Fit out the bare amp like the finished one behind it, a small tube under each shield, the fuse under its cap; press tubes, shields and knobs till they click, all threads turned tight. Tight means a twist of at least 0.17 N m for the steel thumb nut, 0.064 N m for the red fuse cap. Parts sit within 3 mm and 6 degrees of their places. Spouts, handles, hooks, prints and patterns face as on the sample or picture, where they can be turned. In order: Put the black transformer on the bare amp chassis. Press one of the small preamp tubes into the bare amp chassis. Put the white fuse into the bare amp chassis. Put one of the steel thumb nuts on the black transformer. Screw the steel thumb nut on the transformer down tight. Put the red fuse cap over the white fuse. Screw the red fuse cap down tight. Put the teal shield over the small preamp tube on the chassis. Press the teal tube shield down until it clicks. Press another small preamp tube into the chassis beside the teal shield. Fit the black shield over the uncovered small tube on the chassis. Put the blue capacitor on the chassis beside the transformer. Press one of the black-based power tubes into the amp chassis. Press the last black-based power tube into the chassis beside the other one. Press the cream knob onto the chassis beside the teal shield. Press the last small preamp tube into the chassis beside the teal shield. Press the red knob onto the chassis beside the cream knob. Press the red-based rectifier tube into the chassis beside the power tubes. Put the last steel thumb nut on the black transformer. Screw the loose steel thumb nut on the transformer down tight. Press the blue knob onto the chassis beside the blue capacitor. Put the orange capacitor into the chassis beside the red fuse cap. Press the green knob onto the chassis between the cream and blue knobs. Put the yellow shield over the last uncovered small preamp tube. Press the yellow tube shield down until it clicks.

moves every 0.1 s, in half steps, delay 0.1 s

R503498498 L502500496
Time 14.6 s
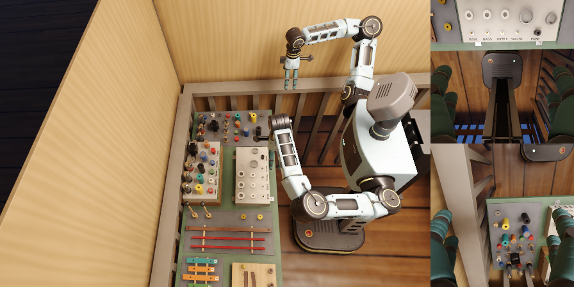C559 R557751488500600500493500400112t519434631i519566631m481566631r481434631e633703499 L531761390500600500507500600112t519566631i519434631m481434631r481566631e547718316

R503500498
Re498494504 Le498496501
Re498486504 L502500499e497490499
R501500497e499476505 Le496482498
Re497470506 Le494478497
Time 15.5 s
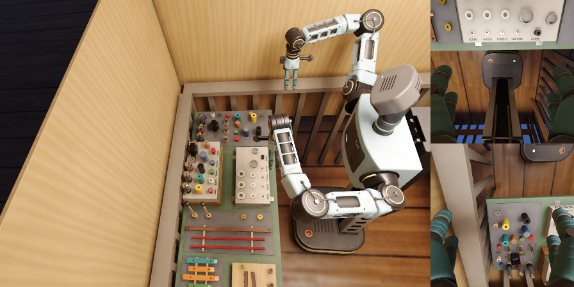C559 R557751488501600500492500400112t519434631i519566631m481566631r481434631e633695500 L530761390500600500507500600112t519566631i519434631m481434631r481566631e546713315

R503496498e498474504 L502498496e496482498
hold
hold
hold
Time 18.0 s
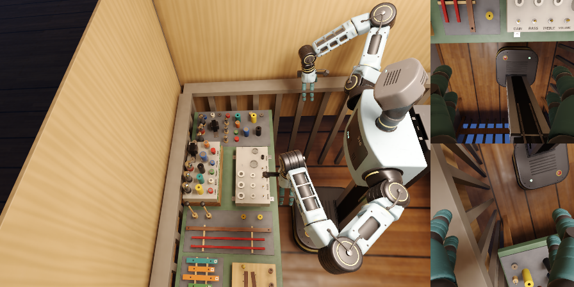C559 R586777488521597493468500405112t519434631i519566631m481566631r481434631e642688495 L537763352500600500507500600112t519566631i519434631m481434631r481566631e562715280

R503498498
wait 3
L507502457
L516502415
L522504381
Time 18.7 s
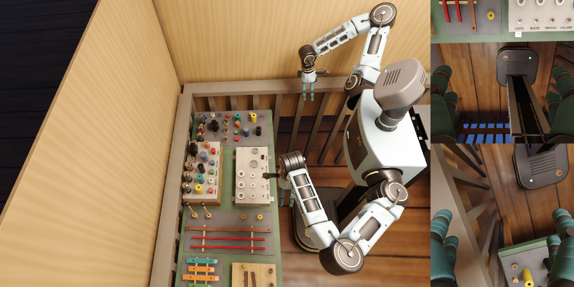C559 R586777489521597493468500405112t519434631i519566631m481566631r481434631e642688495 L537763347500600500507500600112t519566631i519434631m481434631r481566631e565716276

L525504370
L525506368
L524506373
L520504391
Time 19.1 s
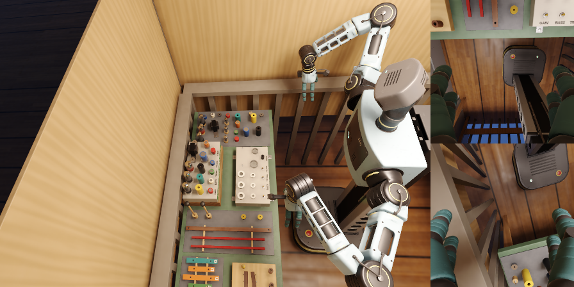C559 R586777488521597493468500405112t519434631i519566631m481566631r481434631e642688495 L541764326500600501507499600112t519566631i519434631m481434631r481566631e583721263

L517502414
L512502445
hold
hold
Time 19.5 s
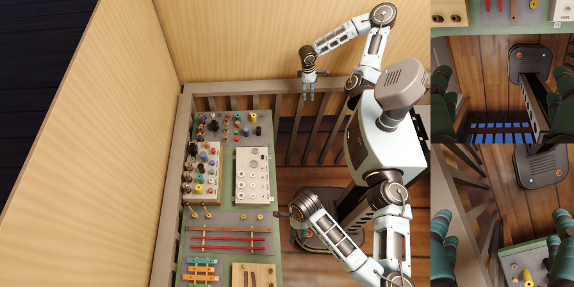C559 R586777488521597493468500405112t519434631i519566631m481566631r481434631e642688495 L543764315500600500507500600112t519566631i519434631m481434631r481566631e594724259

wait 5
L504498500
hold
hold
hold
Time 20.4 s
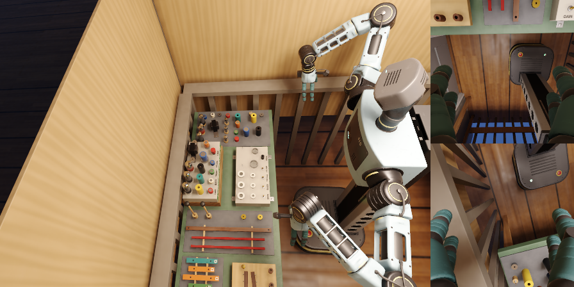C559 R586777488521597493468500405112t519434631i519566631m481566631r481434631e642688495 L543764314500600500507500600112t519566631i519434631m481434631r481566631e594724259

hold
B506499505
B518497514
B530495525
B540493533
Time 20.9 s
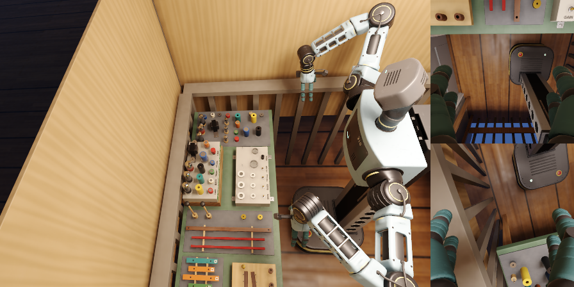C559 R580776488521598494471500404112t519434631i519566631m481566631r481434631e631688497 L542764313499600500504500600112t519566631i519434631m481434631r481566631e592724259

B548493539
B553492542
B555492543
B553492542
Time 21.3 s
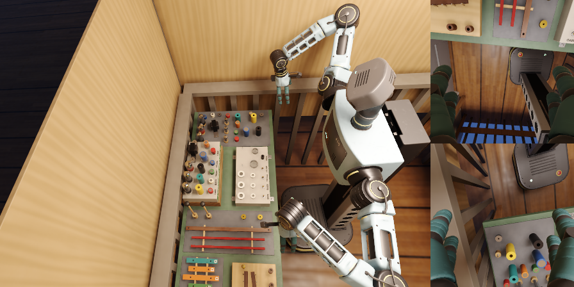C559 R545777485522597496483500402112t519434631i519566631m481566631r481434631e595688500 L528764307500600500492500600112t519566631i519434631m481434631r481566631e586724260

B548493539
B539494533
B529496524
B518497515
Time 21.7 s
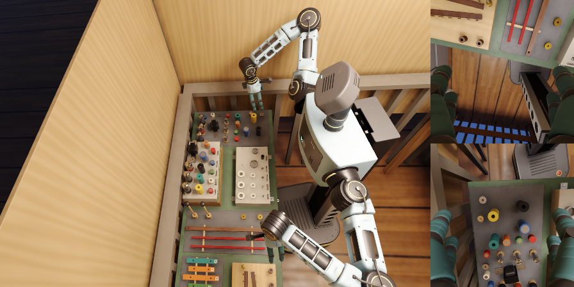C559 R514777478523597499494500400112t519434631i519566631m481566631r481434631e566687499 L517765300500600500481500598112t519566631i519434631m481434631r481566631e581724259

hold
hold
hold
hold
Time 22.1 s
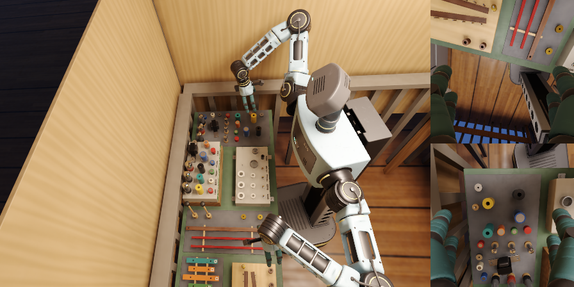C559 R511777477522597499495500400112t519434631i519566631m481566631r481434631e563687499 L517764298500600500480500598112t519566631i519434631m481434631r481566631e581724259

hold
hold
hold
hold
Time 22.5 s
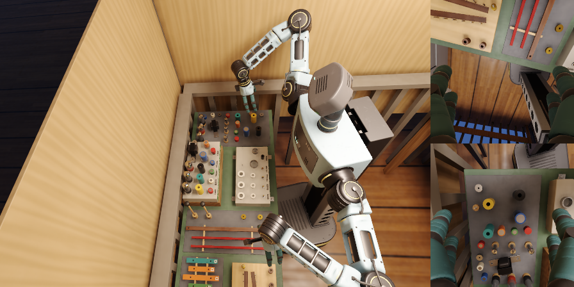C559 R510777477523597499495500400112t519434631i519566631m481566631r481434631e563688499 L516764298500600500480500598112t519566631i519434631m481434631r481566631e580724259

hold
hold
hold
hold
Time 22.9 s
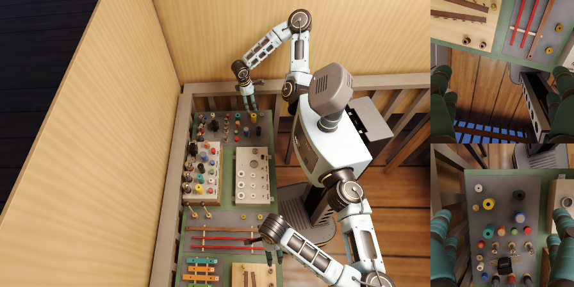C559 R511777477522597499495500400112t519434631i519566631m481566631r481434631e563688499 L517764298500600500480500598112t519566631i519434631m481434631r481566631e580724259

E498511
E494533
E490553
E489558
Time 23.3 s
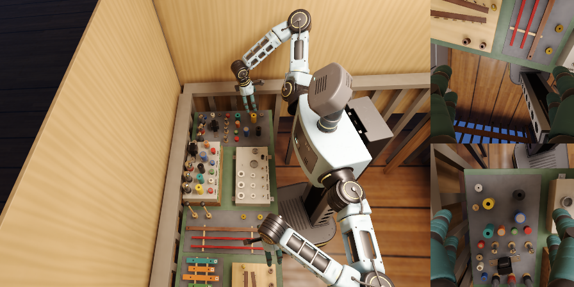C559 R511777477522597499495500400112t519434631i519566631m481566631r481434631e563688499 L516764298500600500480500598112t519566631i519434631m481434631r481566631e580724259

E492542
hold
hold
hold
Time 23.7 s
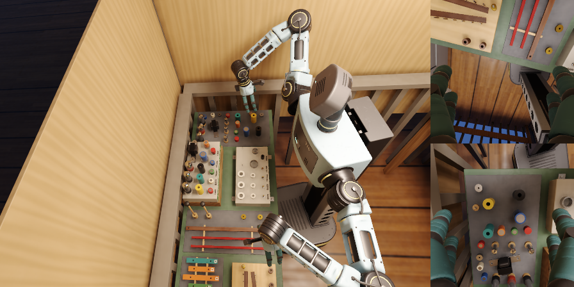C559 R511777477522597499495500400112t519434631i519566631m481566631r481434631e563688499 L516764298500600500480500598112t519566631i519434631m481434631r481566631e580724259

hold
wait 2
R485512500501498502500t500506500i500494500m500494500r500506500
R466524500499496504500t500512500i500488500m500488500r500512500
R448538501500494506500t500512500
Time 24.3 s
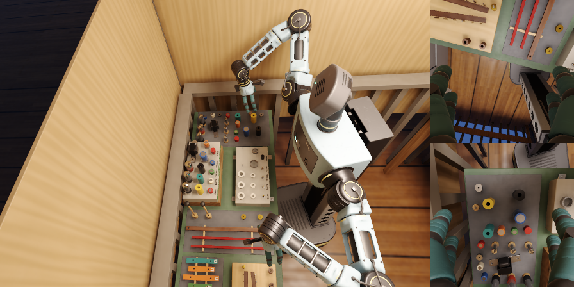C559 R510778477522598499496500400109t519438631i519563631m481563631r481437631e560689500 L517764298500600500480500598112t519566631i519434631m481434631r481566631e580724259

R435546501499494509500t500511500i500489500m500489500r500511500
R429550501499494511500t500511500i500489500m500489500r500511500
R427550499499492511500t500511500i500489500m500489500r500511500
R427552499501492510500t500511500i500489500m500489500r500511500
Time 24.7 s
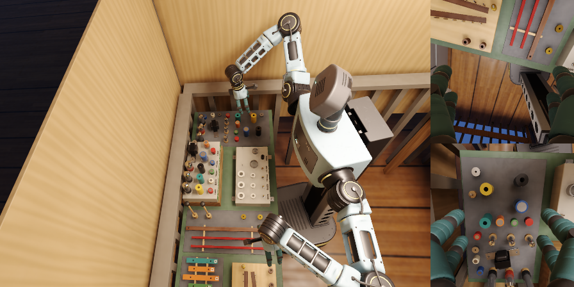C559 R500784477519598499499500400084t519451631i519551632m481551632r481449632e552694504 L516764298500600500480500598112t519566631i519434631m481434631r481566631e580724259

R427552501501492510500t500504500i500490500m500490500r500510500
R427552501501492510500t500504500i500496500m500496500r500504500
R427552501500492513500t500503500i500496500m500496500r500504500
R427552499500492513500t500508499i500490499m500490499r500510499
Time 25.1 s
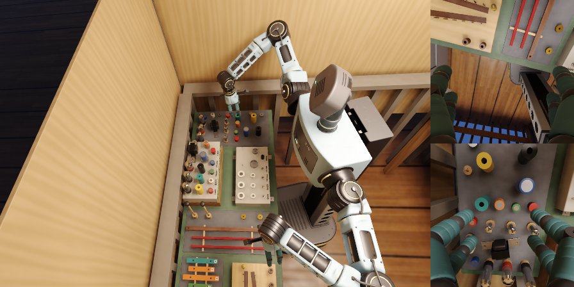C559 R488793477514599500504500400064t519460631i519540632m481540632r481460632e542706507 L516764298500600500480500598112t519566631i519434631m481434631r481566631e580724259

R427552499500494513500t500501500i500498500m500498500r500502500
R427552501499494511500t500509499i500486498m500486498r500514498
R427552501499492511500t500498500i500503500m500503500r500497500
R427552501500492513500
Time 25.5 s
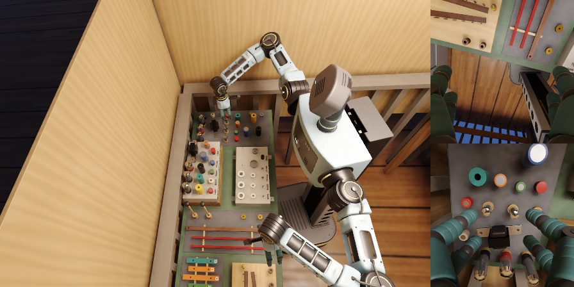C559 R475801478509600500508499400052t519465631i519534631m481534631r481466631e536723509 L516764298500600500480500598112t519566631i519434631m481434631r481566631e581724259

R427552499500492513500t500495500
R430550498502492512500
R437550498501494510500
R454544499
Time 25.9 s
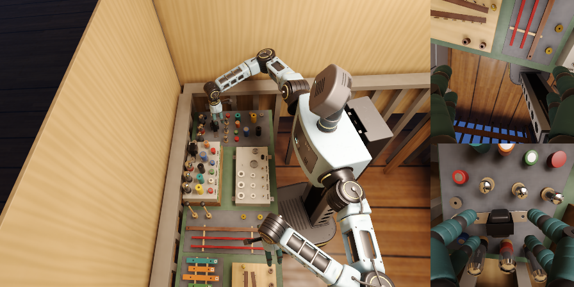C559 R462811478503600499513499401058t519463631i519537631m481537631r481463631e530746504 L516764298500600500480500598112t519566631i519434631m481434631r481566631e581724259

R473536500
R489522499501498504500
hold
hold
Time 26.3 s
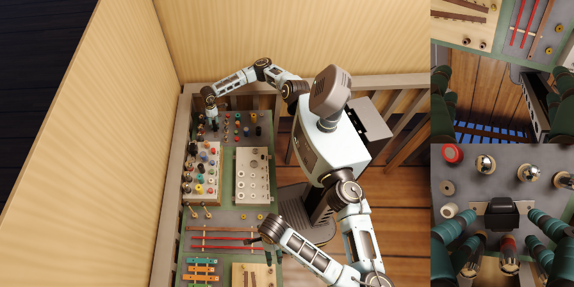C559 R457817478501600500514500401058t519463631i519537631m481537631r481463631e529750502 L516764298500600500480500598112t519566631i519434631m481434631r481566631e581724259

hold
hold
R501516502
R499532502
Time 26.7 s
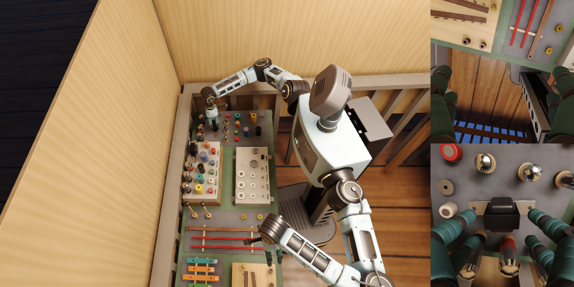C559 R457817478500600500515500401058t519463631i519537631m481537631r481463631e529750502 L516764298500600500480500598112t519566631i519434631m481434631r481566631e581724259

R501546502500498500500
R500548500t500505500i500495500m500495500r500505500
R502538499
R502522499t500505500i500495500m500495500r500505500
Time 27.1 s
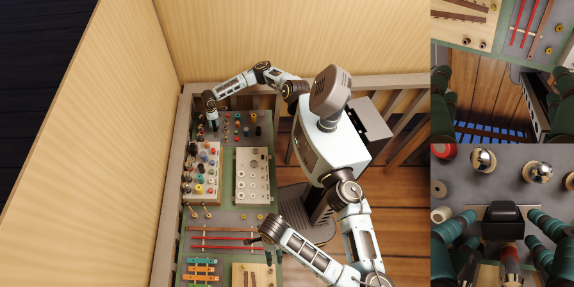C559 R456824478500600500516500401054t519465631i519536631m481536631r481464631e528753500 L516764298500600500480500598112t519566631i519434631m481434631r481566631e581724259

Rt500505500i500495500m500495500r500505500
R502504499t500505500i500495500m500495500r500505500
Rt500505500i500495500m500495500r500505500
R502502499t500505500i500495500m500495500r500505500
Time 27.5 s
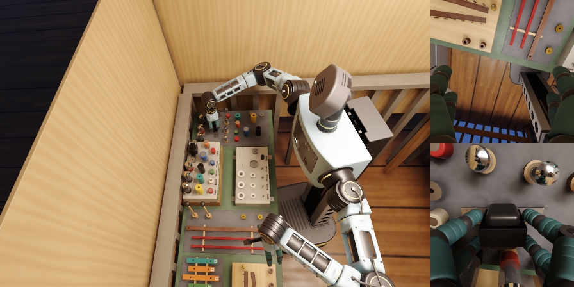C559 R456827478500600500516500401042t519471631i519530631m481529631r481471631e528755500 L517764298500600500480500598112t519566631i519434631m481434631r481566631e581724259

Rt500499500i500498500m500495500r500505500
Rt500499500i500500499m500494500r500506500
Ri500501500m500494500r500506500
Ri500499500m500499500r500501500
Rt500515496i500477493m500478492r500521492
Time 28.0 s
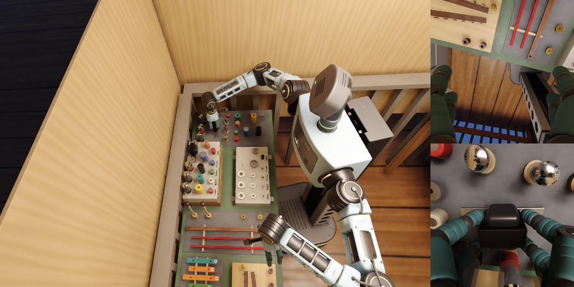C559 R456827478500600500516500401041t519471631i519529631m481526632r481475632e528755499 L517764298500600500480500598112t519566631i519434631m481434631r481566631e580724259

R502494499t500528489i500458480m500460479r500540479
R503476495t500536482i500450466m500449464r500551464
R507454488501502502500t500533483i500452467
R512428465501504502500t500532484
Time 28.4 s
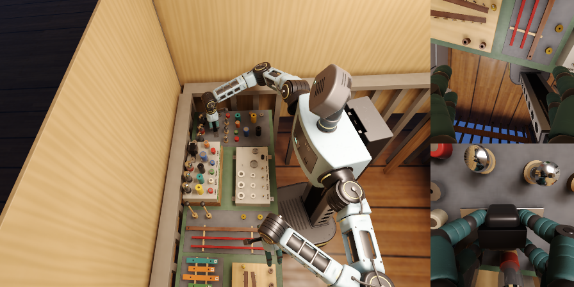C559 R456826477500600500516500401031t519477629i519524630m481524631r481477631e528754500 L516764299500600500480500598112t519566631i519434631m481434631r481566631e581724259

R519408444500508500500
R523400426500508500500
R524398420500510500500
R524400420500510500500
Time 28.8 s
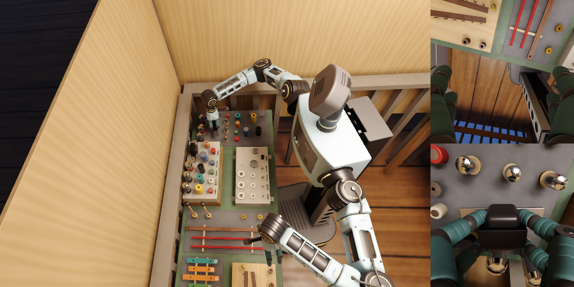C559 R459812469500600500512500401031t519477629i519524630m481524631r481477631e528750502 L516764299500600500480500598112t519566631i519434631m481434631r481566631e581724259

R524404422500510500500
R521418433
R517434447498506501500
R511458467
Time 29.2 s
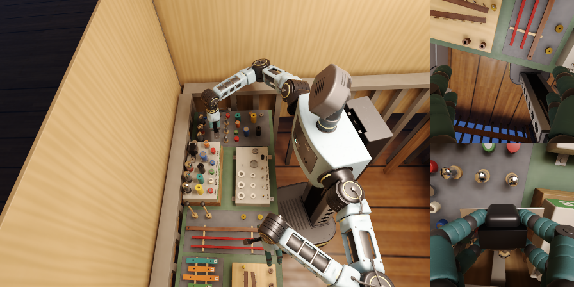C559 R462798457499600501507501400031t519477629i519524630m481524631r481477631e525750500 L516764298500600500480500598112t519566631i519434631m481434631r481566631e581724259

hold
R505490494499500498500
hold
hold
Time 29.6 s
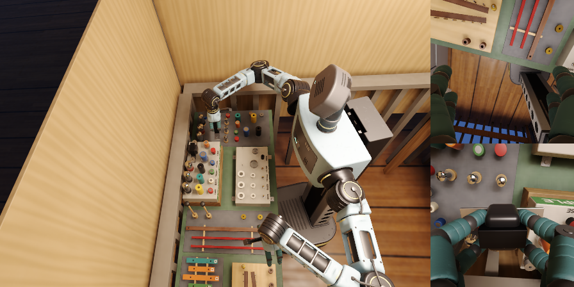C559 R463795454500600500506500400031t519477629i519524630m481524631r481477631e524751499 L516764298500600500480500598112t519566631i519434631m481434631r481566631e581724259

hold
B496502500
B486508500
B472516500
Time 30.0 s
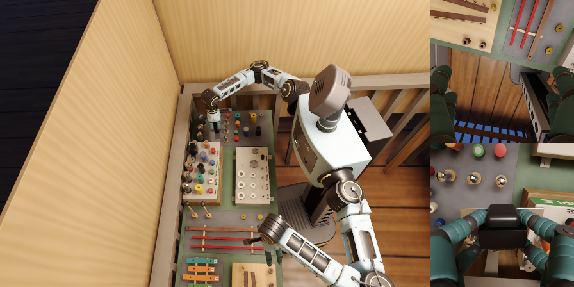C559 R464795454500600500506500400031t519477629i519524630m481524631r481477631e526750499 L517764298500600500480500598112t519566631i519434631m481434631r481566631e583724258

B462522500
B458524500
B462522500
B472517500
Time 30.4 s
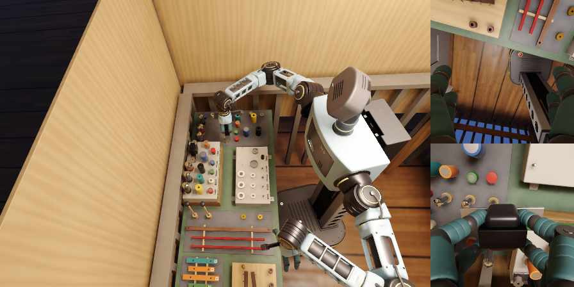C559 R483794447500600500506500400031t519477629i519524630m481524631r481477631e545750493 L537764292500600500480500598112t519566631i519434631m481434631r481566631e602724252

B487508500
hold
hold
hold
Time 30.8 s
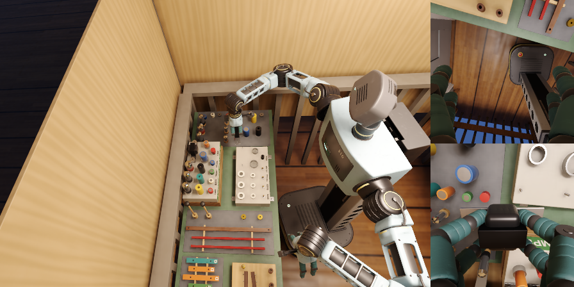C559 R489794445500600500506500400031t519477629i519524630m481524631r481477631e548751491 L542764290500600500480500598112t519566631i519434631m481434631r481566631e605723251

hold
hold
hold
hold
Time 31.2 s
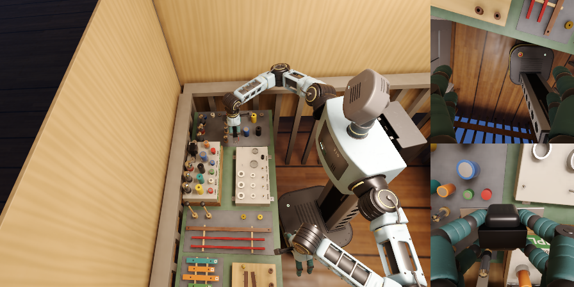C559 R488794446500600500506500400031t519477629i519524630m481524631r481477631e548750491 L541764290500600500480500598112t519566631i519434631m481434631r481566631e605724251

hold
hold
hold
hold
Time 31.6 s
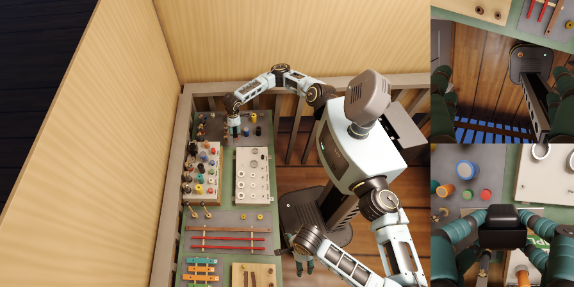C559 R487795446500600500506500400031t519477629i519524630m481524631r481477631e548751491 L541764290500600500480500598112t519566631i519434631m481434631r481566631e605724251

hold
R509504481500502500500
R513514460500504500500
R524528434500508500500
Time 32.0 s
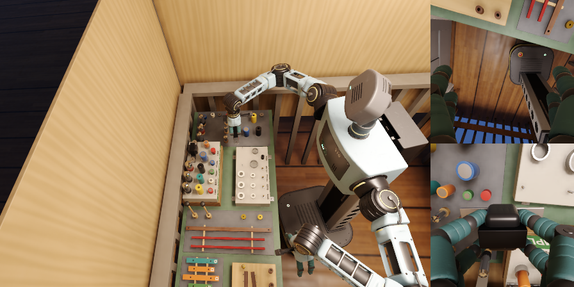C559 R488795444500600500505500400031t519477629i519524630m481524631r481477631e548752490 L541764290500600500480500598112t519566631i519434631m481434631r481566631e605724251

R530536413500512500500
R535544402500512500500
R536546399498512501500
R528544420498510501500t499531485
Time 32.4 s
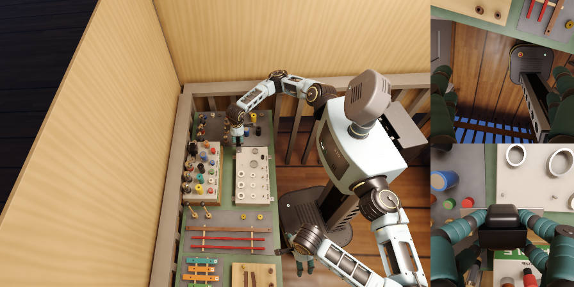C559 R492802431500600501499501400031t519477629i519524630m481524631r481477631e545760484 L541764290500600500480500598112t519566631i519434631m481434631r481566631e605724251

R520540448
R511526474
hold
hold
